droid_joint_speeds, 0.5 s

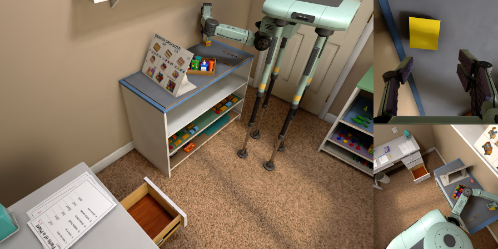R joints -30 99 88 89 80 92 48, 762 -144 844, -1 0 -100, -95 30 1, 75. Torso joints 593. Base. Camera -256 1574 1695, 42 -59 -69, -81 -58 1

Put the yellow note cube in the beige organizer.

[0.20, -0.02, 0.03, -0.16, 0.01, 0.00, 0.13, 0.38, 0.000, 0.000, 0.000, 0.000]
